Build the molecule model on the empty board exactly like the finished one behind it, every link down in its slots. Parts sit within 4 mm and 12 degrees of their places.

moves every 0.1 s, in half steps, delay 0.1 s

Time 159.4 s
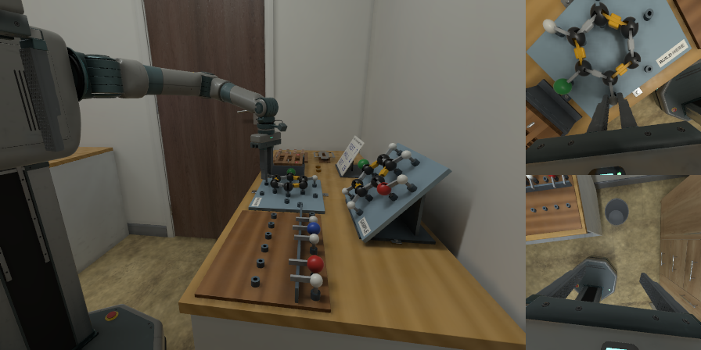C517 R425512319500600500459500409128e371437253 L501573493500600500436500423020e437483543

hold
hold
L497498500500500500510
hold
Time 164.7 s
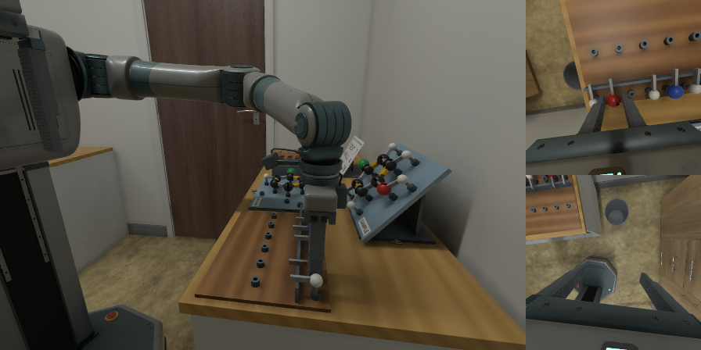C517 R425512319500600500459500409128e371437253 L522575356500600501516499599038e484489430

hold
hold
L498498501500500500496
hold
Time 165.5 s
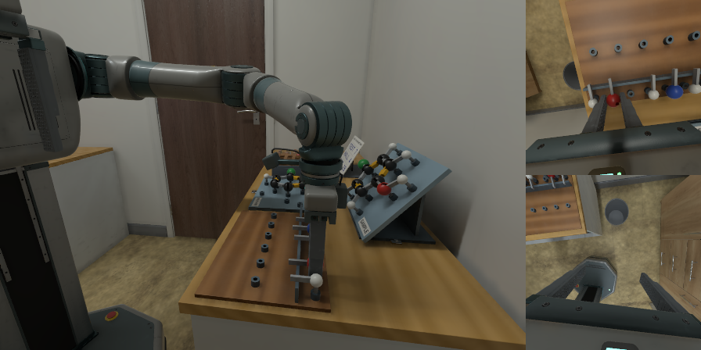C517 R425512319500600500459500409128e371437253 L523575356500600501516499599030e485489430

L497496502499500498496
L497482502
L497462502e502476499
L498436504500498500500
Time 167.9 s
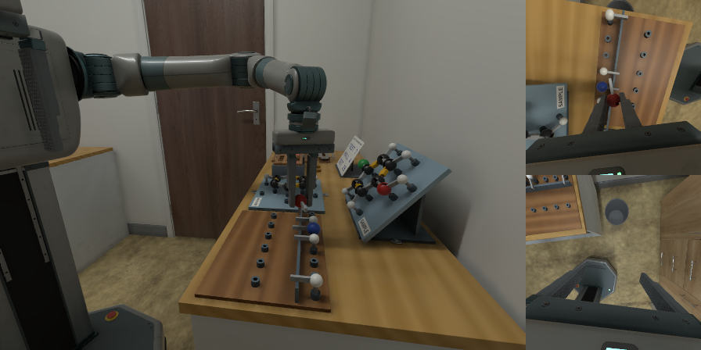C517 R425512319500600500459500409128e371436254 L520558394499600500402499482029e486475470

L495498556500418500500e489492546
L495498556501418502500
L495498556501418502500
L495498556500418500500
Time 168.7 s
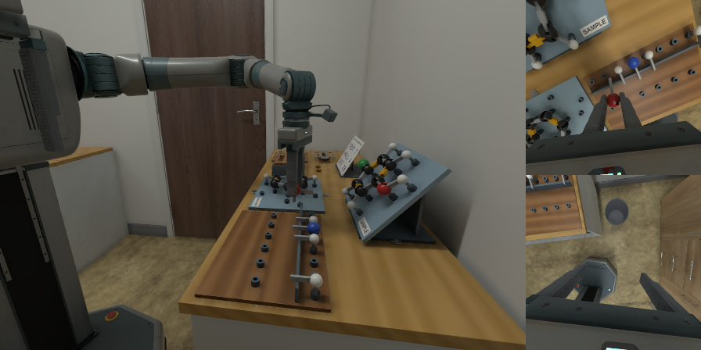C517 R425512319500600500459500409128e371436254 L519558414499600499461499408029e481474489

L495498556500418500500
L495498556500418500500
L495498556500418500500
L495498556500418500500e480498540
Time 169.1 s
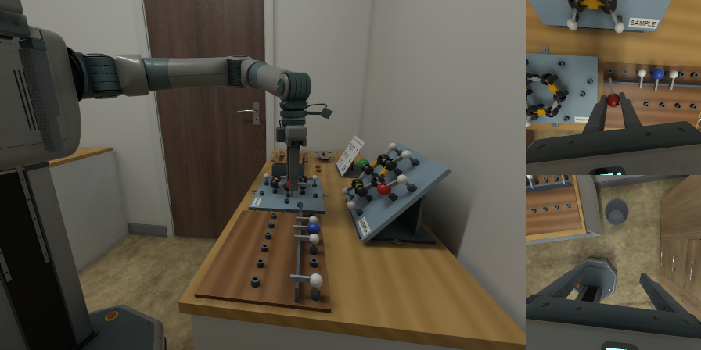C517 R425512319500600500459500409128e371436254 L519558423500600498510498400029e477474497

L495498556500418500500
L495496556500418500500
L495500556500418500500
L495508556500418500500
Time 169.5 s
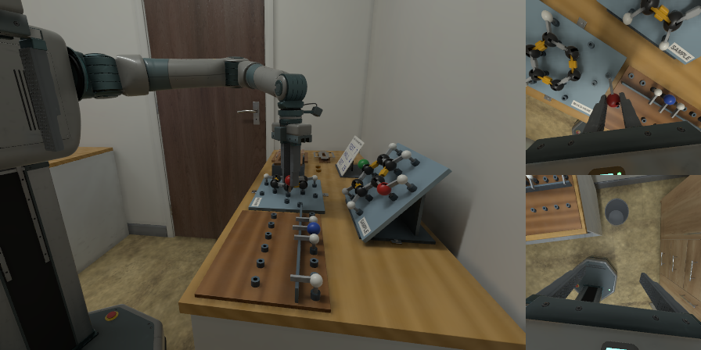C517 R425512319500600500459500409128e371436254 L518558433501600499556498417029e473474505

L495520556500418500500e479506533
L494534552500420500500
L496542545500424497500
L495540534500440497500
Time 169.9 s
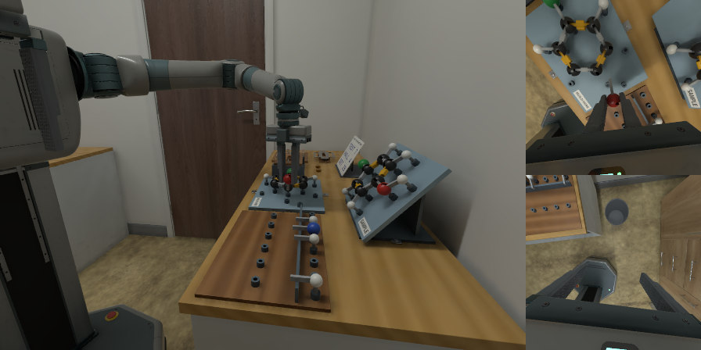C517 R425512319500600500459500409128e371436254 L518561443501600499588498453029e469475512

L497528522499458498500
L497514512500476500500
hold
hold
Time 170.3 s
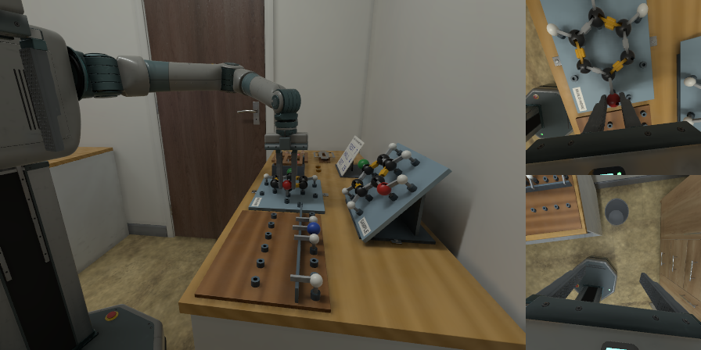C517 R425512319500600500459500409128e371436254 L518567448502600499598498481029e467477515

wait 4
L498496497
L496496495
hold
hold
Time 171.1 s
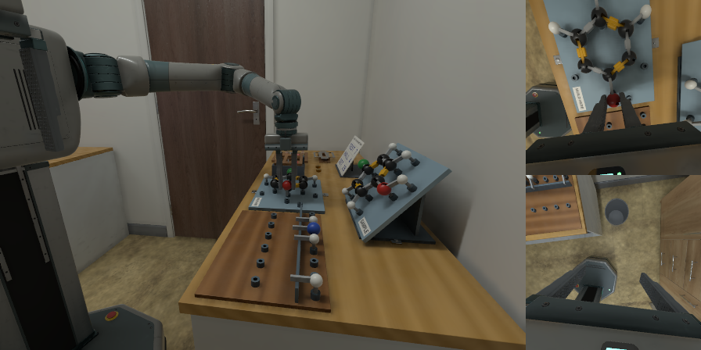C517 R425512319500600500459500409128e371436254 L517568448502600500598498482029e467478514

hold
hold
L497500500503500498500
L498500501508498497500
L497504500
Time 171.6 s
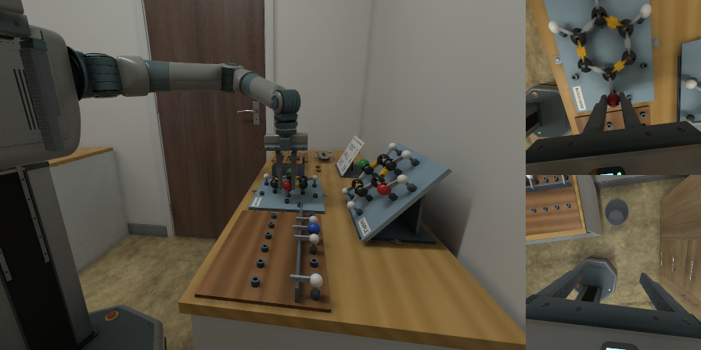C517 R425512319500600500459500409128e371436254 L517568447503600500598497483029e467478514

L497508500
L497510500
L497512500
L498512501
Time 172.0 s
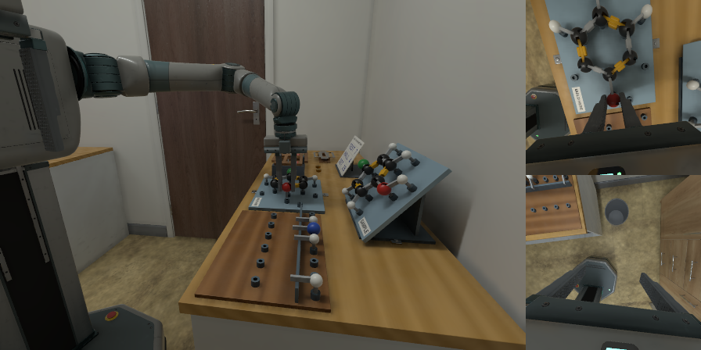C517 R425512319500600500459500409128e371436254 L517569448503600503599497483029e468478513

L497512500
L497512500
L499510498
L497512500
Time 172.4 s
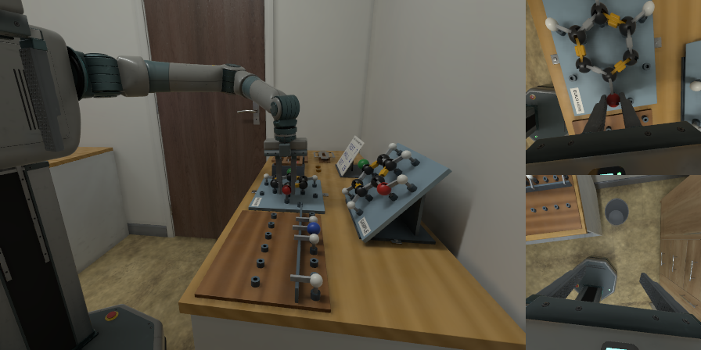C517 R425512319500600500459500409128e371436254 L517572448504600503599497483029e468479513

L497510500
L497506500
hold
hold
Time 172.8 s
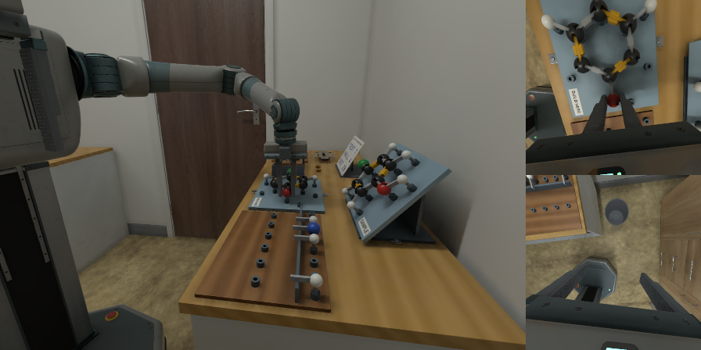C517 R425512319500600500459500409128e371436254 L517574448503600503599497483029e469480512

hold
L497498500500500500510
L497498500500500500509
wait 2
L497488500
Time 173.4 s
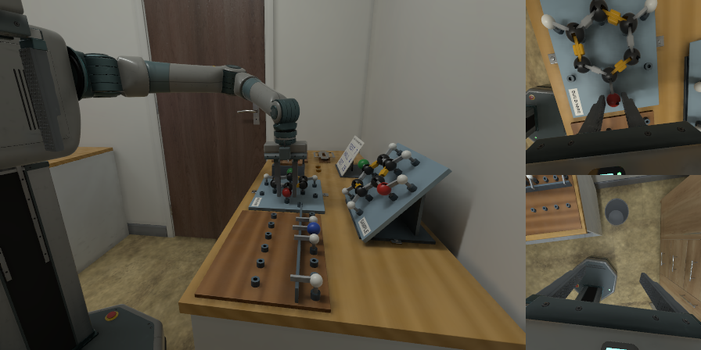C517 R425512319500600500459500409128e371436254 L517574448503600503599497483038e469480512

L497474500
Re503504500 L499458498500502500500e502480499
L499448496500504500500
L502452479500512500500
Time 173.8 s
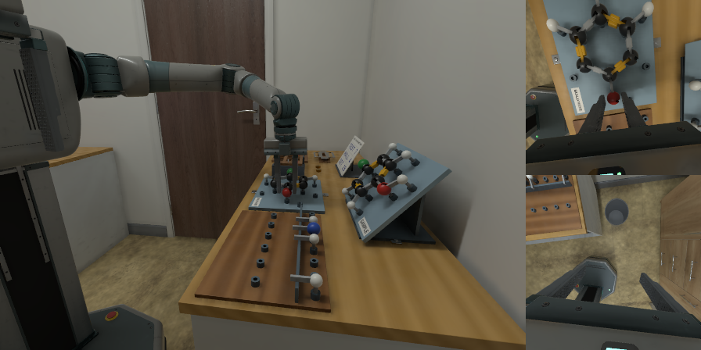C517 R425512319500600500459500409128e371436254 L517570448503600503598497483038e468479513

L505466454500526500500
L510482426500544500500
L512494402500560503500
L514498388500570503495
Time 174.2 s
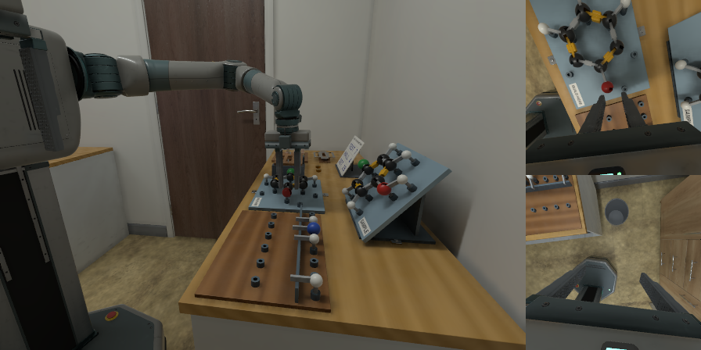C517 R425512319500600500459500409128e371436254 L519564439504600502594497465038e471476509

L513498380500574503500e549496401
L513498380498574501496
L513496380498574501500
L513496380498574501500
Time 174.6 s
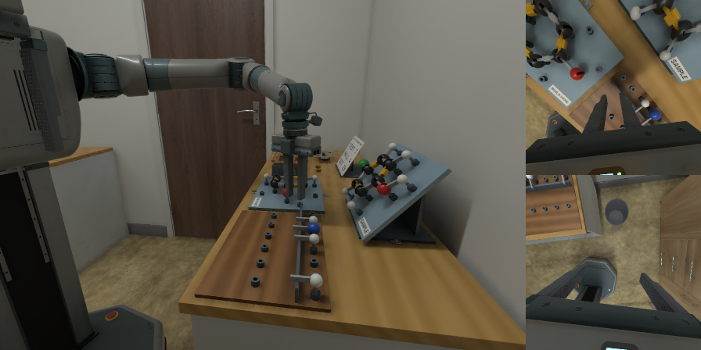C517 R425512319500600500459500409128e371436254 L521565419502600501570499429029e479475493

L513498380500574500500
L513498380500574500500
L515498382500574500500e525510379
L514498388501572502500e517508382
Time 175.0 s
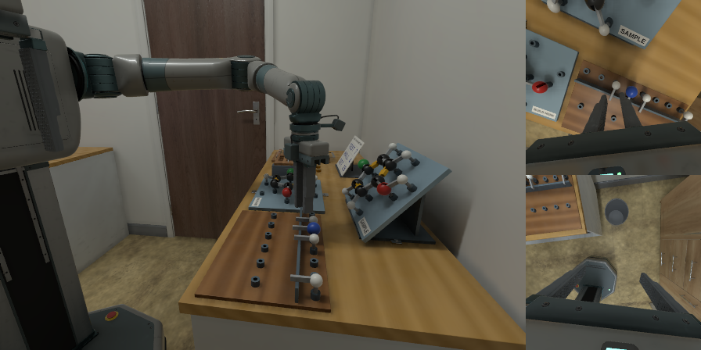C517 R425512319500600500459500409128e371436254 L524565398501600500533500406029e485477475

L512498396501570502500e511508390
L508504417500562500500
L506516441500548500500
L502532466500530500500
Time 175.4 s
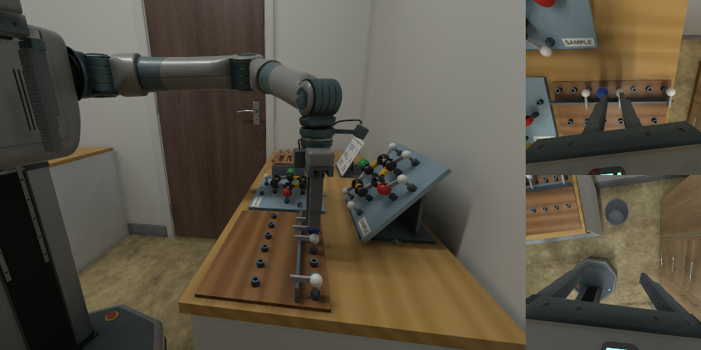C517 R425512319500600500459500409128e371436254 L526565381500600500493500400029e487478456

L501546484
L499546496
L498538501
L498522501499500498500
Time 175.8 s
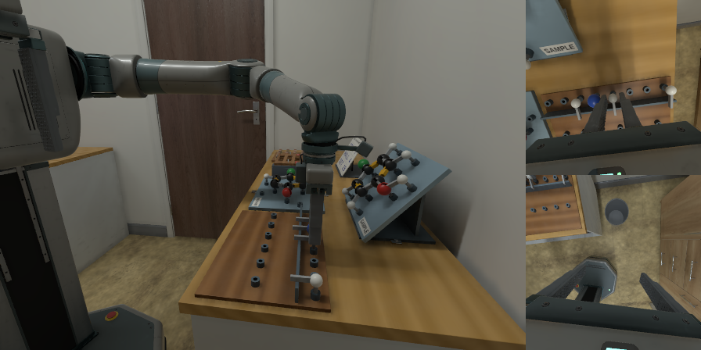C517 R425512319500600500459500409128e371436254 L526573378499600501484501401029e487483450

L498510501
hold
hold
hold
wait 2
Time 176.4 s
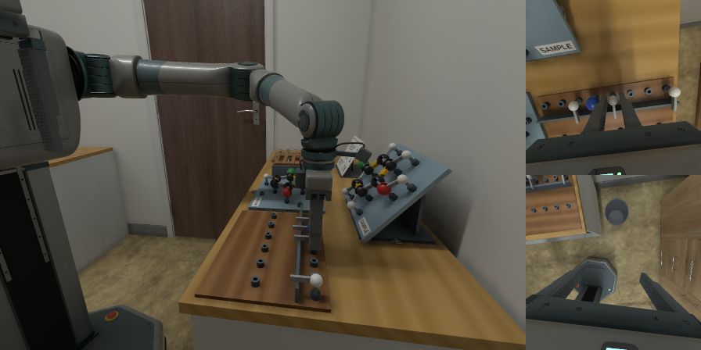C517 R425512319500600500459500409128e371436254 L527575378500600500484500401029e487485450

L500498503
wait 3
L497498502500500500488
hold
hold
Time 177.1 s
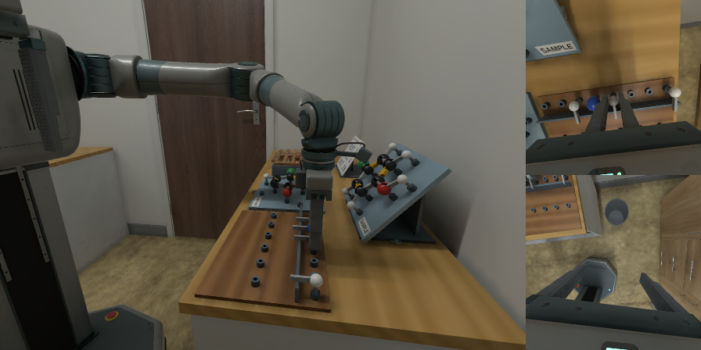C517 R425512319500600500459500409128e371436254 L527575378500600500484500401020e487485451

L498498501
L498494501
L498482501
L498462501
L498438501e501464502
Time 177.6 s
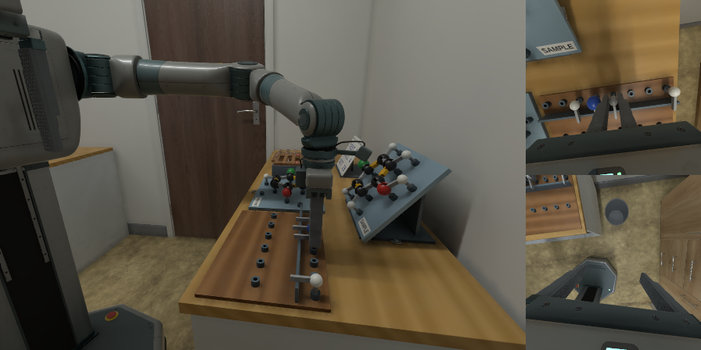C517 R425512319500600500459500409128e371436254 L527573378500600500484500401020e487485451

L498422507500502500500
L498424524500506500500
L499438548500512500500
L498462578498518501500
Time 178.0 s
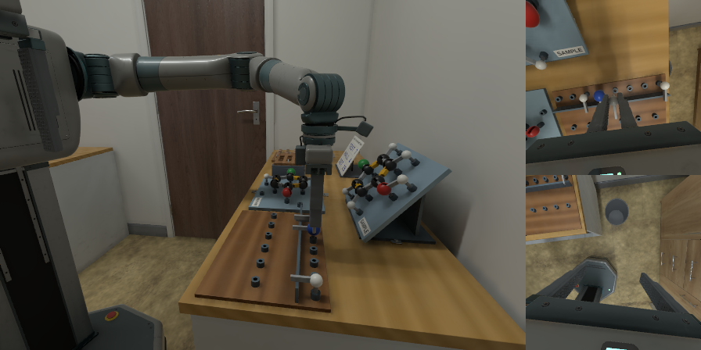C517 R424512319500600500459500409128e371436254 L527562380500600500482500402020e487478453

L499480606498524501500
L499494623500528503500e485492604
L498498628501530502500e480496604
L497498630501530502500e476500602
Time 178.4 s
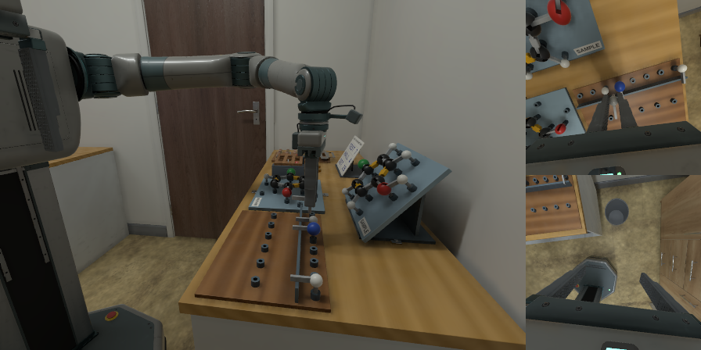C517 R425512319500600500459500409128e371436254 L527558398500600499468499405020e486475469

L497500630500530500500e472506603
L499508630500530500500e468508598
L500520627500530500500e465512593
L498534618500528500500e467516579
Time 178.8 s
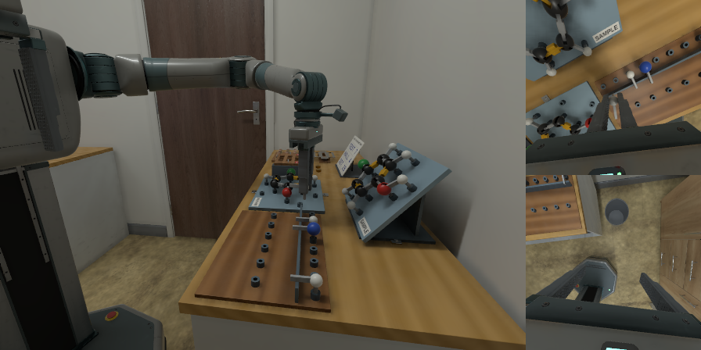C517 R425512319500600500459500409128e371436253 L527559420500600499451499413020e481475488

L498544604502526499500
L497540577502522499500
L497530552503516500500
L499514528
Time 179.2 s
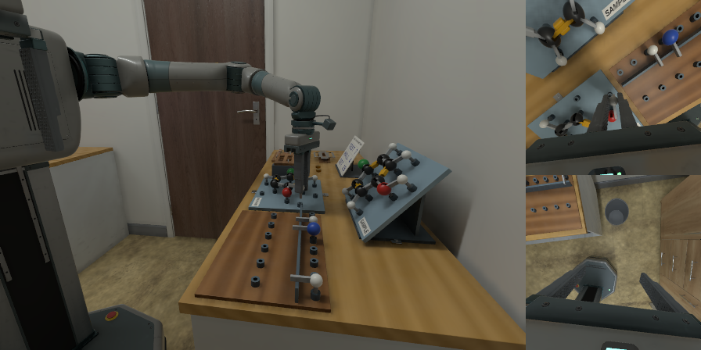C517 R425512319500600500459500409128e371436254 L527566437500600499438499421020e475478501

L498504511
hold
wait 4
L496496498
hold
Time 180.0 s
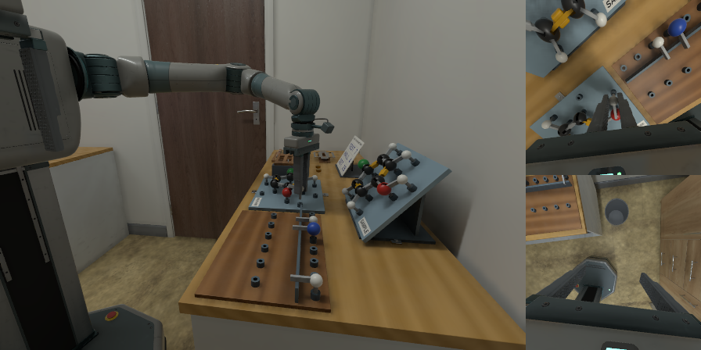C517 R425512319500600500459500409128e371436254 L527568440499600500437500423020e474479503

hold
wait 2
L499500498500502500500
L500502500
L499506498
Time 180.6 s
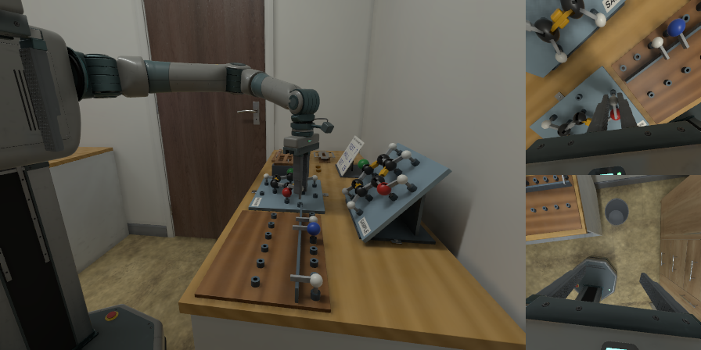C517 R425512319500600500459500409128e371436254 L527568439499600500437500423020e474479503

L499508498
L497510500
L497510500
L497510500
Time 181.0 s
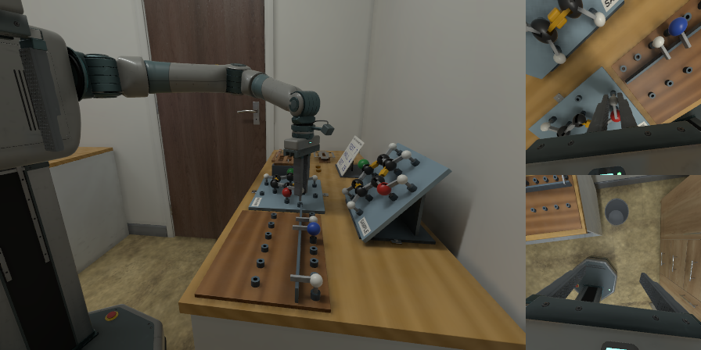C517 R425512319500600500459500409128e371436254 L527569439499600500436500423020e475480502

L497510500
L497510500
L498510501
L498510501
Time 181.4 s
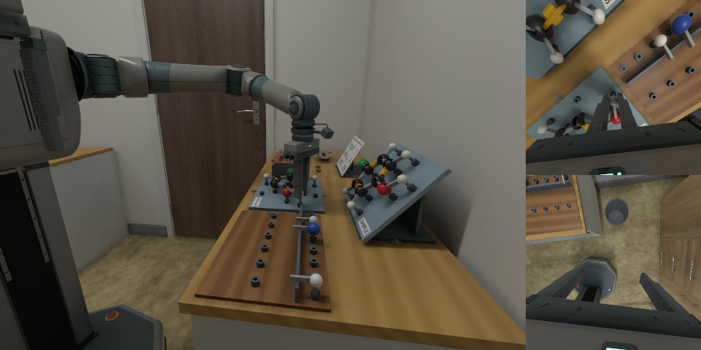C517 R425512319500600500459500409128e371436254 L527572439499600500436500423020e475481502

L497510500
hold
hold
hold
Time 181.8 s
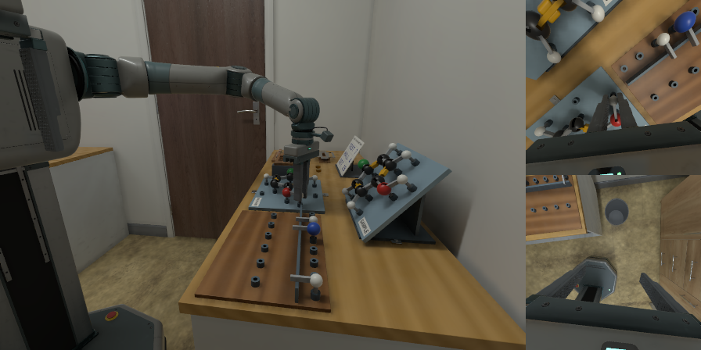C517 R425512319500600500459500409128e371436254 L527574439499600500436500423020e475482502

hold
L499498498500500500510
hold
hold
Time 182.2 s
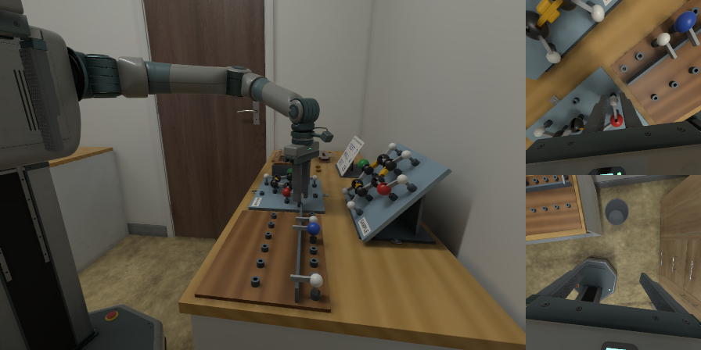C517 R425512319500600500459500409128e371436254 L527574439499600500436500423030e475482502

hold
L498488501
L498472501
L497456500
L496448495
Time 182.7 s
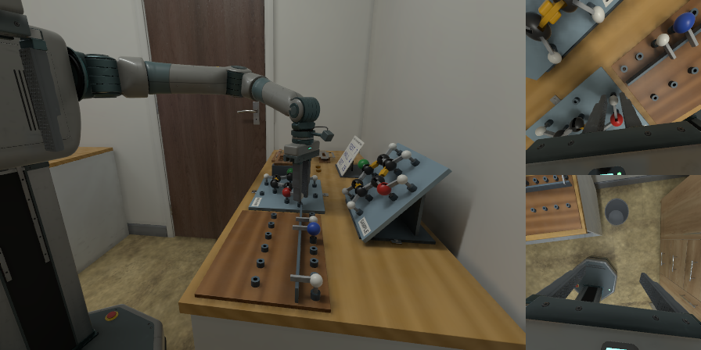C517 R425512319500600500459500409128e371436254 L527572439499600500436500423030e475481502

L499454478500492500500
L501470454500484500500e518486464
L504484425500474500500e531492437
L506494401500464500500e538496417
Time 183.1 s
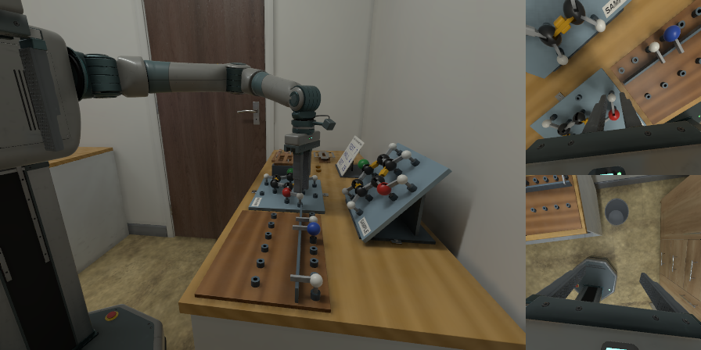C517 R425512319500600500459500409128e371436254 L527565436499600500439500421030e475479501

L508496387500458497500e538498407
L507496382500456497500e538498397
L507496385500458497500
L504498395499458498500
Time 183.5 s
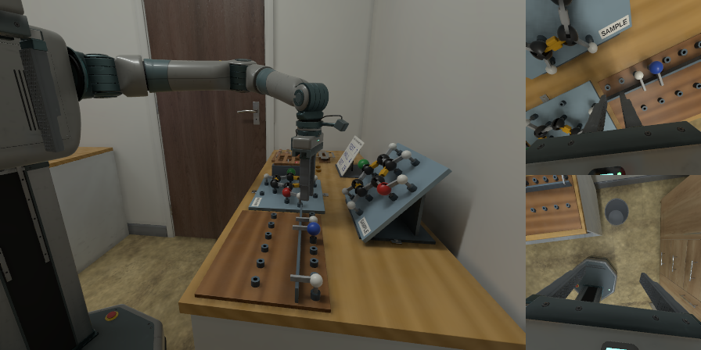C517 R425512319500600500459500409128e371437254 L529565418500600500459500409030e482478487

L504506415499464498500
L502518439499472498500
L501532464499482498500
L500544483
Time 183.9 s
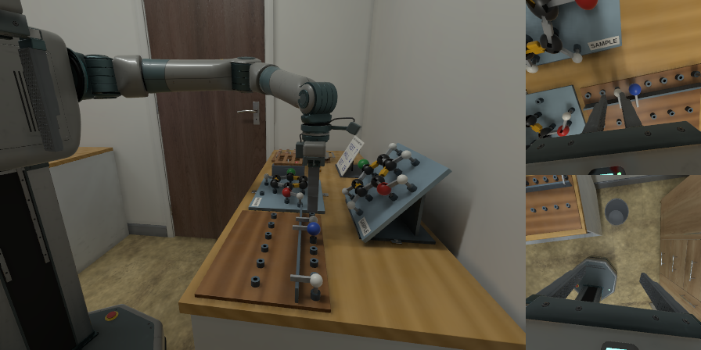C517 R425512319500600500459500409128e371437254 L530566402500600500480500402030e485479473

L499546496
L499536498500500500500
L498522501
L497510500
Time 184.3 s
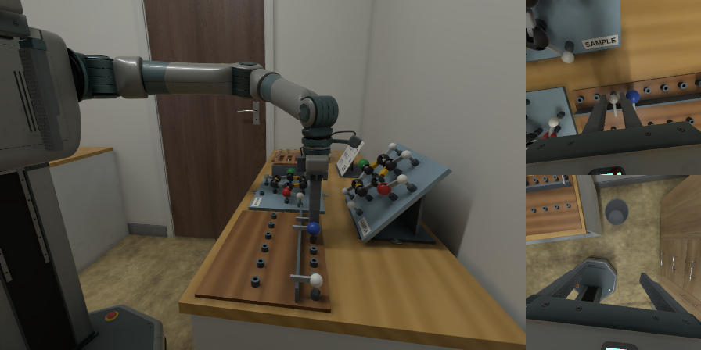C517 R425512319500600500459500409128e371437254 L530573400500600500484500401030e486483470

hold
hold
hold
L498498501500500500487
hold
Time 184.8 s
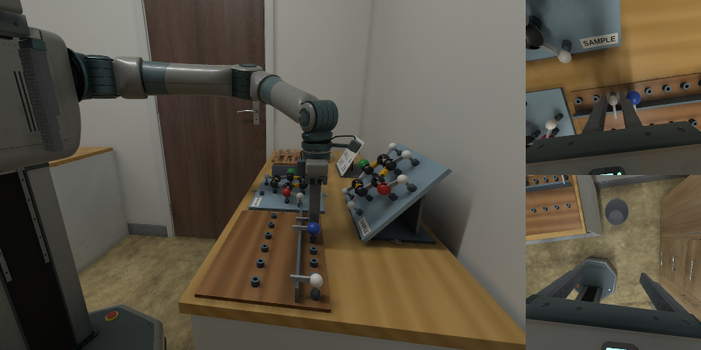C517 R425512319500600500459500409128e371437254 L530575400500600500484500401030e486484470

hold
hold
L497488500
L497472500
L498450501e502470499
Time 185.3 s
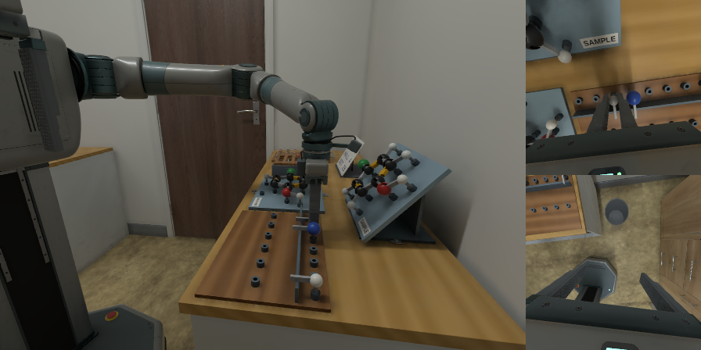C517 R425512319500600500459500409128e371437254 L530575400500600500484500401020e486484470

L498428501
L501420514500504500500
L504430532500508500500
L511450562500514500500
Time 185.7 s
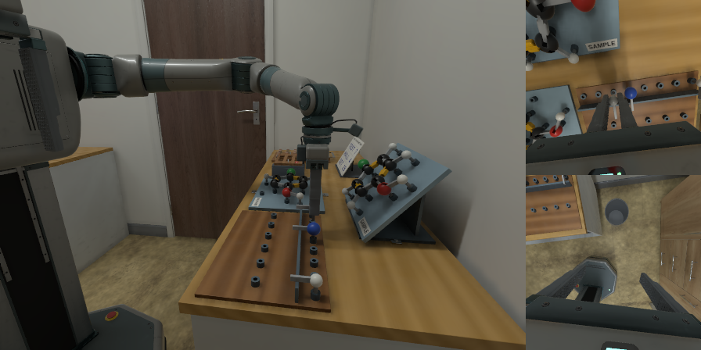C517 R425512319500600500459500409128e371436254 L530564401501600500483500401020e485478471

L518472588500520500500
L522488611500526500500
L524496619500530500500e478504574
L523498622500530500500e477502569
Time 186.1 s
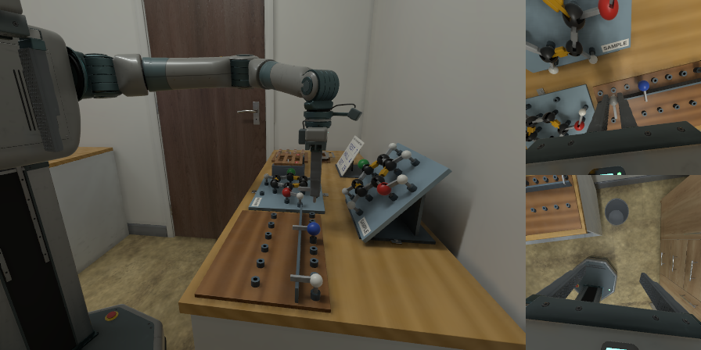C517 R425512319500600500459500409128e371436254 L533558414501600500473500404020e483476482

L523498622500530500500e476502565
L523504622500530500500e475504561
L523512622502530499500
L521526616502530499500
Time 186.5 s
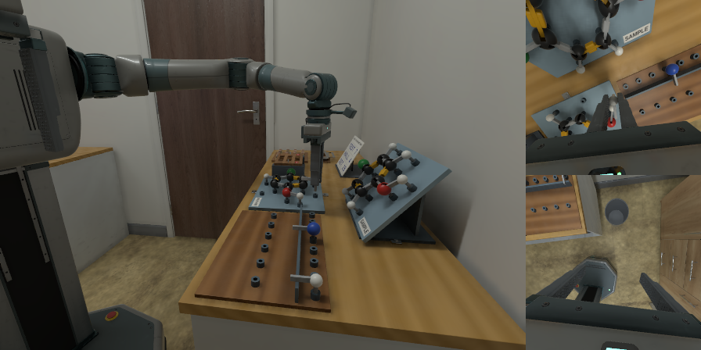C517 R425512319500600500459500409128e371436254 L538558435500600499455499410020e478476495

L520540607502528499500
L516542588500524500500
L511536562500518500500
L506520538500512500500
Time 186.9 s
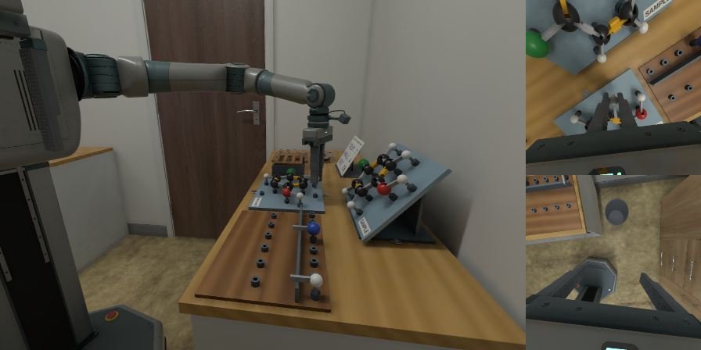C517 R425512319500600500459500409128e371436254 L542565454500600499441499419020e474479503

hold
L499500506
hold
hold
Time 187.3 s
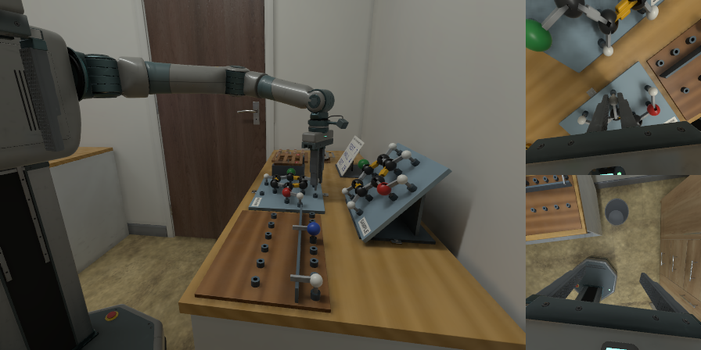C517 R425512319500600500459500409128e371436254 L543568459500600499437499423020e473481505

hold
L497500500502498499500
L497502500
L497506500
L497508500
L497510500
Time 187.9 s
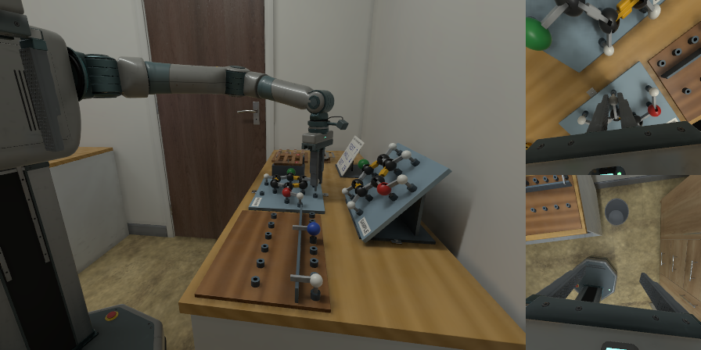C517 R425512319500600500459500409128e371436254 L543568459500600500437500422020e473481505

L497510500
L496510498
L498510497
L499508498
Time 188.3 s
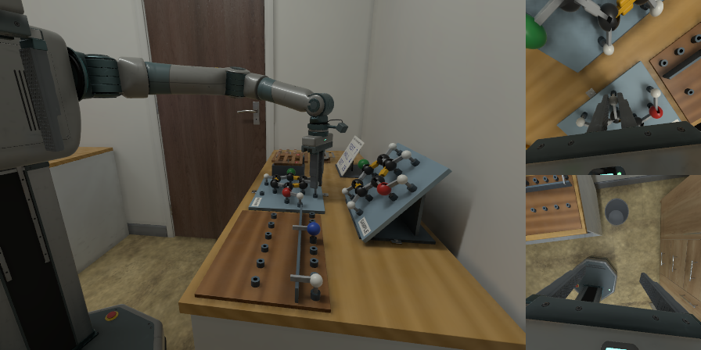C517 R425512319500600500459500409128e371436254 L543571459500600500437500422020e474482505

L497508500
L497510500
L497510500
hold
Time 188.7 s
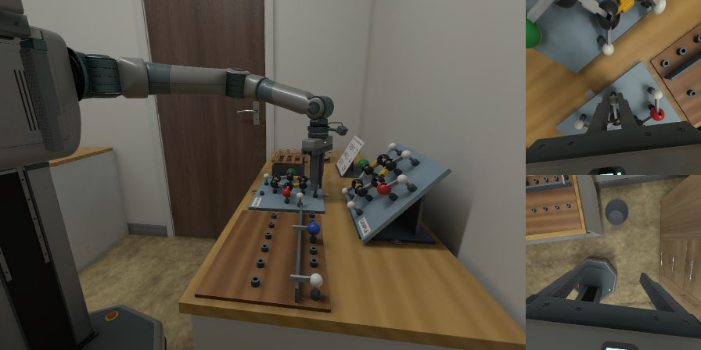C517 R425512319500600500459500409128e371436254 L543573458500600500437500422020e474483504

hold
hold
hold
L497498500499500498510
hold
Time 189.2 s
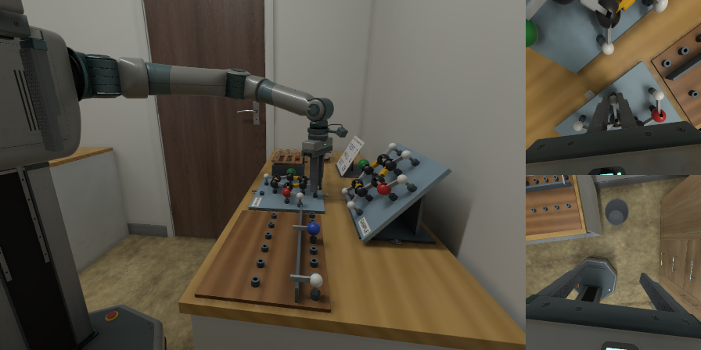C517 R425512319500600500459500409128e371436254 L543574459500600500437500422020e474484504

hold
hold
L497488500
L497472500e505482494
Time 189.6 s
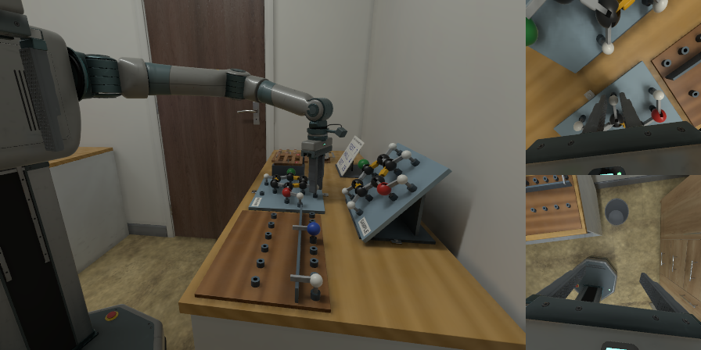C517 R425512319500600500459500409128e371436254 L543574459501600499437500422030e473484505

Re504504499 L499456498e502478496
L498446497
L495454486500508500500
L491466467500520500500
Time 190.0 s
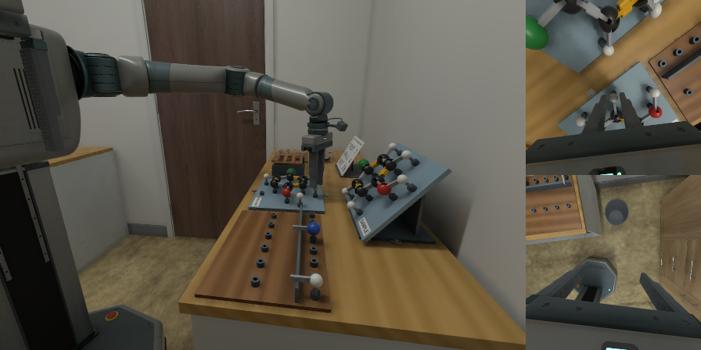C517 R425512319500600500459500409128e371437253 L543568458501600499437500422030e473481505

L486482441500538500500
L482494412503556500500
L478498389502570499500e531500442
L475498379500576500500e533500433
